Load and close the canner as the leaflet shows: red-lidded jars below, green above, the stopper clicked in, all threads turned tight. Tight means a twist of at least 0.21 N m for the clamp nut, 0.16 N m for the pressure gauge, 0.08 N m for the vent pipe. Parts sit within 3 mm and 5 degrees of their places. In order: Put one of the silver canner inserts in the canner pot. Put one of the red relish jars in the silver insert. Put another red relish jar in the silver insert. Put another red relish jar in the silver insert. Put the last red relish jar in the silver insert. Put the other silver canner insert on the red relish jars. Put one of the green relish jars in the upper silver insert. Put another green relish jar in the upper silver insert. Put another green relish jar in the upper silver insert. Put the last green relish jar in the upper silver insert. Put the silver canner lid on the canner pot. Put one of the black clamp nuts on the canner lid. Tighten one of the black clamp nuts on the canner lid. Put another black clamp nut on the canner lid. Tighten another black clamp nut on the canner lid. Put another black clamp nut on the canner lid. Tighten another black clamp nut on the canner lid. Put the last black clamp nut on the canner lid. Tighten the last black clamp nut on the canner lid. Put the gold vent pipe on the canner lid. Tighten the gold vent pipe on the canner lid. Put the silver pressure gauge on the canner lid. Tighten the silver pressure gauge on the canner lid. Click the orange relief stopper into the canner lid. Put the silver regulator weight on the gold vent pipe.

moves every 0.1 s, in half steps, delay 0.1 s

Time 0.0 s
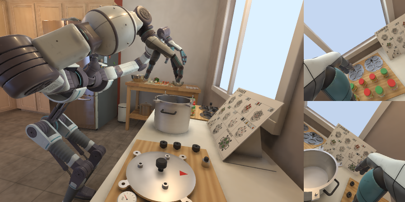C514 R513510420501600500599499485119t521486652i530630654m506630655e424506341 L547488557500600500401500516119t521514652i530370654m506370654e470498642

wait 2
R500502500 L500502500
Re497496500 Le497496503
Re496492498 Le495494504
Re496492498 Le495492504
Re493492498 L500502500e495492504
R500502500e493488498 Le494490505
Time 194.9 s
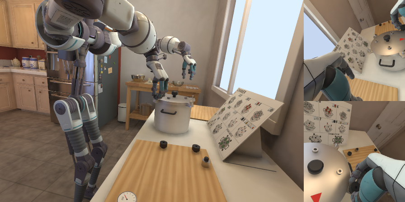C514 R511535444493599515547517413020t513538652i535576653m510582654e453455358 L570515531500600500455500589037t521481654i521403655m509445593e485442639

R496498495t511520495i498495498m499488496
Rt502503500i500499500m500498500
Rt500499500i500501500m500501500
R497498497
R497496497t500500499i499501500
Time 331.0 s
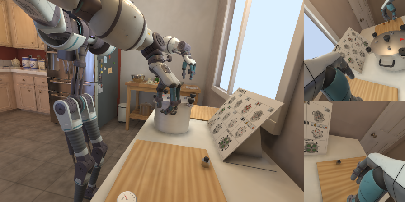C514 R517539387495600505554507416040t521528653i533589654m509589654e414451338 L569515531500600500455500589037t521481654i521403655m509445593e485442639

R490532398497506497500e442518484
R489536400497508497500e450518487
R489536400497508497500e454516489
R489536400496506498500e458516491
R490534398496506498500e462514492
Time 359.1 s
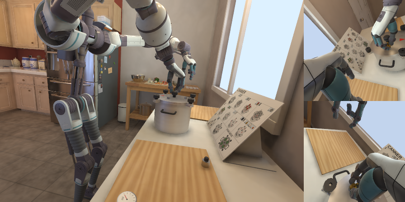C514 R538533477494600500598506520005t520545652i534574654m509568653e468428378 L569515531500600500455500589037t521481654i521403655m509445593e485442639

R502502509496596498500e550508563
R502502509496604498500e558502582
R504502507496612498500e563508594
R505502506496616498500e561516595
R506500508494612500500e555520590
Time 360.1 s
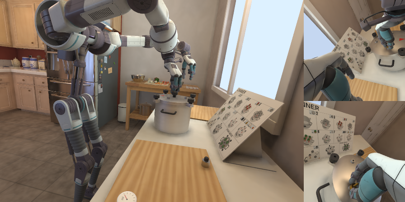C514 R538533478499600505527505404005t520545652i534574654m509569653e487433407 L569514531500600500455500589037t521481654i521403655m509445593e485442639

hold
R507500502500496500500t505510497i498495498m500498499
R507500502500492500500t502504499i499498499m500499499
R506500500500488500500t500499500i501500500m500501500
R506500500500486500500i501500500
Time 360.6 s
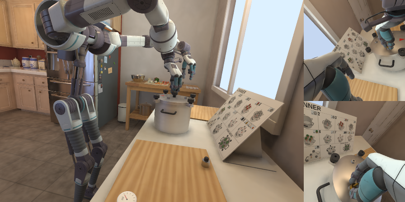C514 R538533478498600505532505405006t520544652i534575654m509568653e487432407 L569514531500600500455500589037t521481654i521403655m509445593e485442639

R506500500500480500500t500499500i500501500m500502500
R506500500500472500500
R506500500500456500500t501498500i500503500m500504500
R504500502502438499500t501497500i500504500m501505501e476482462
R503500500503416500500t501497500i500502500m501505501
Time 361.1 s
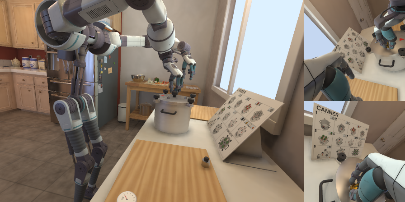C514 R538533478497600504563505422013t520542652i535578654m509572653e483430401 L569515531500600500455500589037t521481654i521403655m509445593e485442639

R502500499503396500500t500499500e452482421
R496502498503388500500i500498500
R496500498503390500500i500498500e441496414
R497498497506402500500i500498500m500498500e447494430
R500498497506414500500
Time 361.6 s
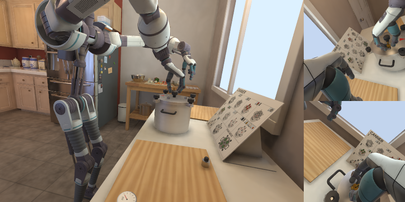C514 R538533478495600498600505508015t520540652i534577654m510575654e470426382 L570514531500600500455500589037t521481654i521403655m509445593e485442639

R499504498504422502500e469488466
R502500499504434502500e479466491
R502496499504448499500m499498499e488462505
R499500498503456500500
R499500498501458502500
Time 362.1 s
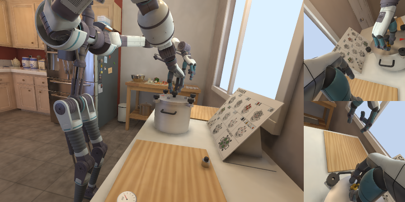C514 R538533477496600496578505562014t520540652i534576654m509573653e466420379 L569515531500600500455500589037t521481654i521403655m509445593e485442639

R502498499503456500500e496522485
R501500502504454502500e495572460
R500502500501454502500e494606450
R499502498501454502500m501500500e497614459
R500498497501452502500
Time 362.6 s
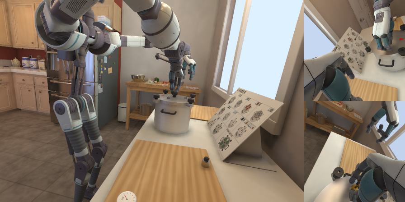C514 R538533477498600495546505589014t520540652i534576654m509573653e465438371 L570515531500600500455500589037t521481654i521403655m509445593e485442639

R500500500501450502500
R498502501501442502500
R498502501500430500500e526556522
R500502500500424500500
R503500500500412503500e548538554
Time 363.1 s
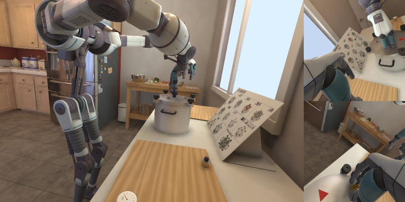C514 R538533477502600495489505599014t520540652i534576654m510574653e469454374 L570515531500600500455500589037t521481654i521403655m509445593e485442639

R503502500500398503500
R503500503498390501500e562518586
R503500503497386500500m499499500e561502595
R503498503497386500500e557484599
R501502502496388501500e550476594
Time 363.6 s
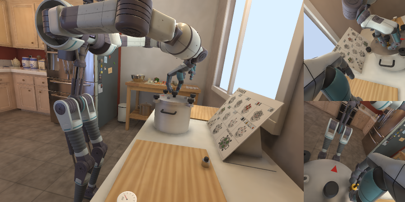C514 R539533477505600500409505542013t520540652i534576654m509573653e484459395 L570515531500600500455500589037t521481654i521403655m509445593e485442639

R501498502494388500500t500499500i500501500m500504500e539472584
R501500502494388500500t501498501m500505501e531476571
R501500502496408498500i499502501
R503502500496434498500e511482532
R503498497496462498500
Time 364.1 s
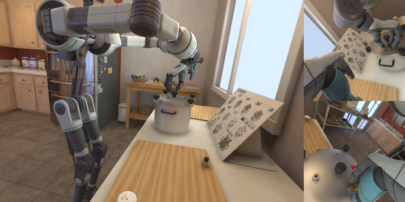C514 R539534478504600504410506456019t521538653i534578655m509578654e491454409 L569515531500600500455500589037t521481654i521403655m509445593e485442639

hold
hold
hold
hold
hold
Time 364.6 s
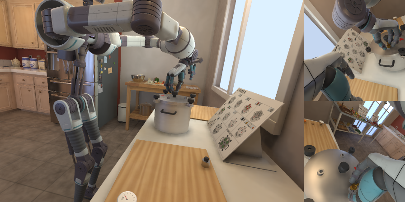C514 R539533478505600503413505450019t521538653i533578655m509578654e491453410 L570515531500600500455500589037t521481654i521403655m509445593e485442639

R500500500499504498500t500503500i500497500m500498500
R500500500499508498500t500506500i500494500m500495500
R500500500500510500500i500494500
R500502500500514500500t500505500i500498500m500495500
R500502500500520500500t501500500i500500499m500495500
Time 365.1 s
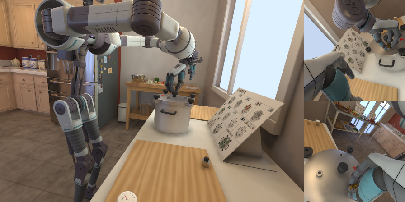C514 R539533478505600502410506457010t521543654i534574655m509573655e491453410 L569515531500600500455500589037t521481654i521403655m509445593e485442639

R500502500500528500500t501504499i500496499m500499499
R500500500500542500500t501509497i499493498m500497498e496506485
R502500499500560500500t501514496i499491498m500496498
R502500499500584500500t502512496i498493498m500497498e481512456
R499500498502604499500t503512496i498493498m500496498e470510434
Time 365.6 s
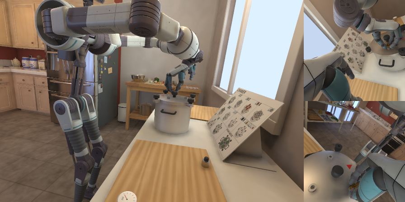C514 R539533478506600498400506506006t520545653i535573655m509571654e489456404 L570515531500600500455500589037t521481654i521403655m509445593e485442639

R497500497502612499500t503513496i498492497
R496500498502614499500e450504409
R496500498502614499500e442492405
R496500498503614497500t504514496e437484406
R496502498503606497500e439476418
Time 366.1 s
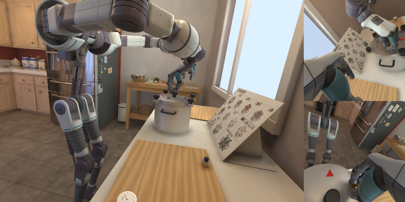C514 R539533477502600493458507591006t519545653i534572654m509571653e476454382 L570515531500600500455500589037t521481654i521403655m509445593e485442639

R496502501503596497500e446462436
R496502501503584497500
R496502501503570497500e468446472
R496502501502562499500t506514496
R497502503499558498500
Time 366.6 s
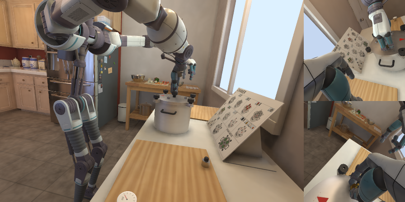C514 R539533477498600495532506594006t519545653i534572654m509571654e466441372 L569515531500600500455500589037t521481654i521403655m509445593e485442639

R497502503499554498500e492420515
R497502503500548497500
R497502503499546498500e498440523
R497504503499544498500e501480507
R497504503499544498500e500514494
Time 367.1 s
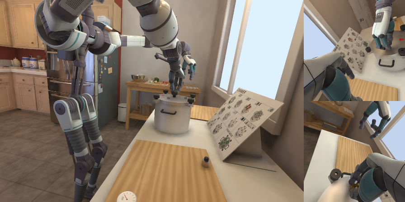C514 R538533477496600497572505570006t519545653i534571654m509571654e465426375 L570515531500600500455500589037t521481654i521403655m509445593e485442639

R497504503497550500500
R498502504496558498500
R498504504496562498500t507514496
R501504504497564497500
R501504504496578498500e534512534
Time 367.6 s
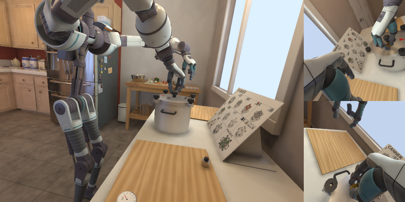C514 R538533477495600500597505522006t520545653i534572654m509571653e467431376 L569515531500600500455500589037t521481654i521403655m509445593e485442639

R501502504497592500500e547506560
R502502506496602498500e557504577
R502502506494610500500e563508591
R504502505494614500500e563516596
R504502505494612500500
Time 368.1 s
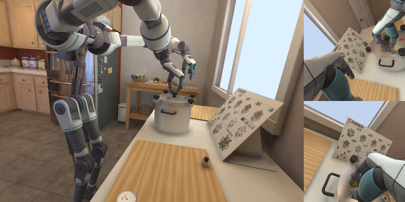C514 R538533478497600506572506431006t521545653i534572654m509571653e481434394 L569515531500600500455500589037t521481654i521403655m509445593e485442639

R504500505493592501500e543524573
R504500502494566502500
R504500502496536501500
hold
R503500500498502501500
